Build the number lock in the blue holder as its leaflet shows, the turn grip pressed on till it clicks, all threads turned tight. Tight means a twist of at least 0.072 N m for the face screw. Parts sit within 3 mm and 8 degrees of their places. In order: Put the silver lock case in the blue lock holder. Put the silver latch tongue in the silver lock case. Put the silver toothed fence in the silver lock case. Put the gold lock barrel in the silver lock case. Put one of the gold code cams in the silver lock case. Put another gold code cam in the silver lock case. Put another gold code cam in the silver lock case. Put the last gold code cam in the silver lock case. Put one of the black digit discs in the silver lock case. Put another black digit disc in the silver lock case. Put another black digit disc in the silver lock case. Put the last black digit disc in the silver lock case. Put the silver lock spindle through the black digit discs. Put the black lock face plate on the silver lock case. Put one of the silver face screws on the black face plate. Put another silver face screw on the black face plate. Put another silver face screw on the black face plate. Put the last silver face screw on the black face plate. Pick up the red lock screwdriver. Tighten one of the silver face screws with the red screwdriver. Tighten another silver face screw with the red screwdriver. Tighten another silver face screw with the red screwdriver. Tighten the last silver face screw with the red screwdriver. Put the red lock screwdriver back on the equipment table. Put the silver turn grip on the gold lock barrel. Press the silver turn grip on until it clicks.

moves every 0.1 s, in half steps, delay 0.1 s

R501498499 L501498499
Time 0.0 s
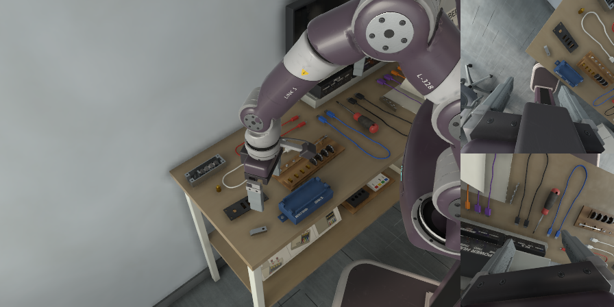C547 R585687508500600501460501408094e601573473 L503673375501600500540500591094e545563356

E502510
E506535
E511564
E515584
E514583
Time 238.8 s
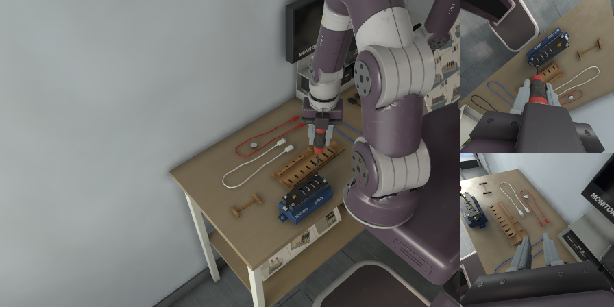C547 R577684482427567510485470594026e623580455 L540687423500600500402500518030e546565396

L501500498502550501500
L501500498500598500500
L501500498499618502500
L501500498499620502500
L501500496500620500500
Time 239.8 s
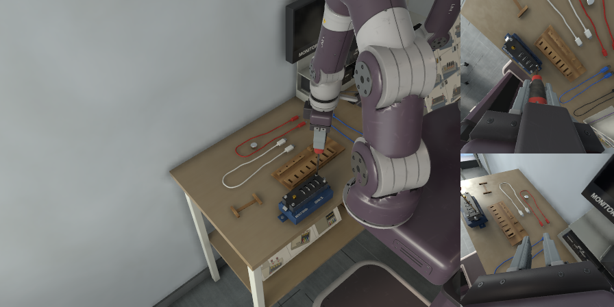C547 R577684482427567510485470594026e623580455 L540687423500600500539500592030e546565396

L499500496499620502500
L499500497499618502500
L499500497499620502500
L499500497499620502500
L499500497499622502500
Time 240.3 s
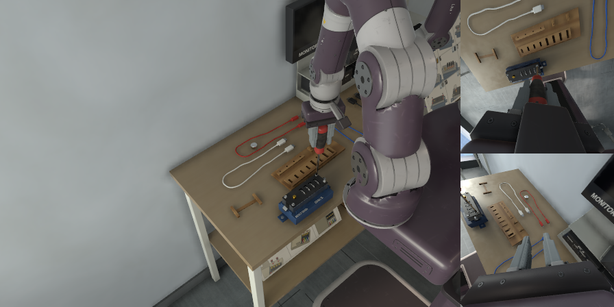C547 R577684482427567510485470594026e623580455 L540688423500600500600500506030e546566396

L499500497499620502500
L499500497499620502500
L499500497501620503500
L499500497501620503500
L499500497499618502500
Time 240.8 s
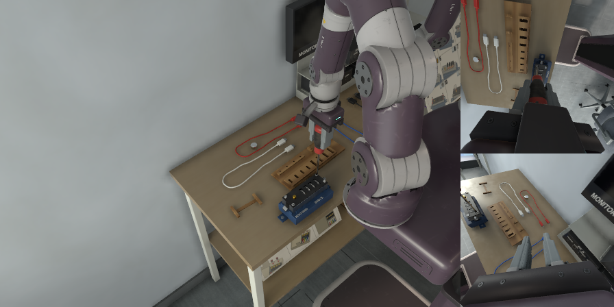C547 R577684482427567510485470594026e623580455 L540688423500600500549500413030e546566396

L499500497499620502500
L499500497500612500500
L499494497500570500500
L499486497502518501500
L499486496502456501500
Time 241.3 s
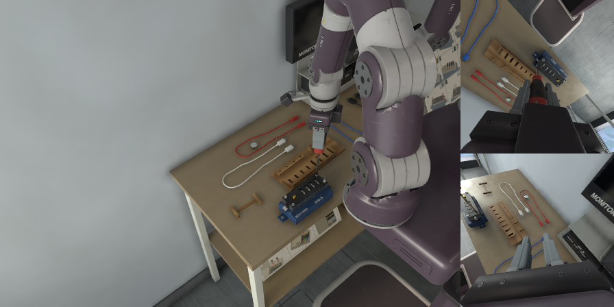C547 R577684482427567510485470594026e623580455 L540687423500600500466500406030e546566396

L501494496500406500500
L501498498500384500500
L501498498500380500500
L501498498501380498500
L501498498501380498500
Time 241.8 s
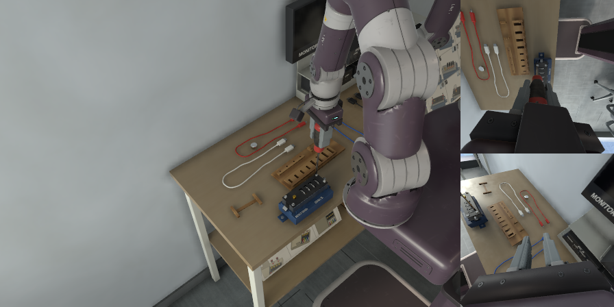C547 R577684482427567510485470594026e623580455 L540686423500600500552500415030e547565394

L501498496501380498500
L501498496501382498500
L501500496500380500500
L501498498500380500500
L503498499501380498500
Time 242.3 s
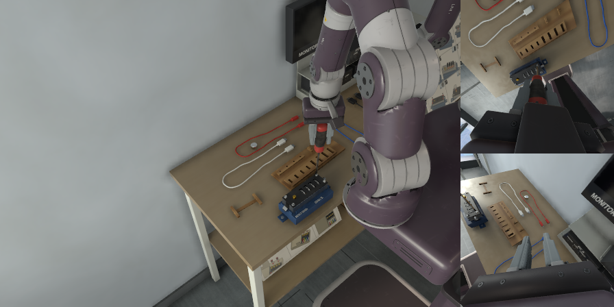C547 R577684482427567510485470594026e623580455 L540686422500600500600501509030e547565394

L503498499503380499500e499498504
L501498498503380499500
L500498500501380498500
L498498499501380498500
L499498497500380500500
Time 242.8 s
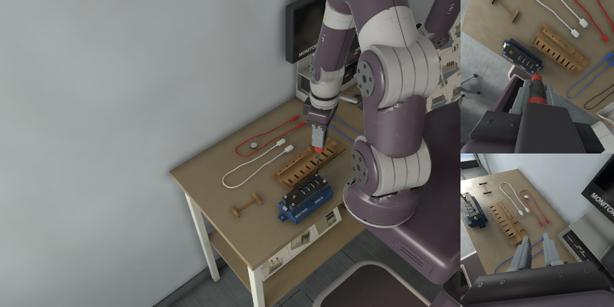C547 R577684482427567510485470594026e623580456 L540686423500600500536500593030e547565395

L501498498500380500500
L501498498502380501500
L499498497503380499500
L499498497503380499500
L499500497500380500500
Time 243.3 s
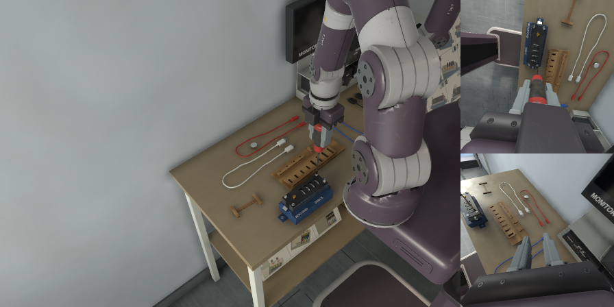C547 R577684482427567510485470594026e623580456 L540686423500600500432500574030e547565395

L501502498500388500500
L501506496500430500500
L501510496500474500500
hold
L499502497
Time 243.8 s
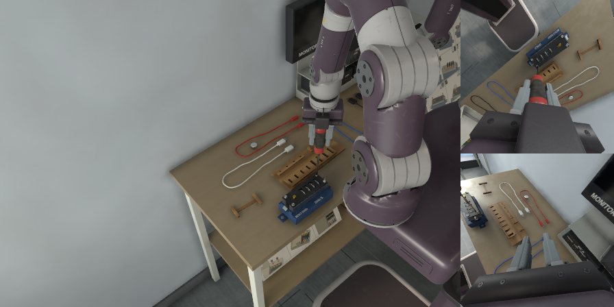C547 R577684482427567510485470594026e623580456 L540688423500600500402500517030e546566396

hold
hold
L501500498500550500500
L501500498500600500500
L501500496500620500500
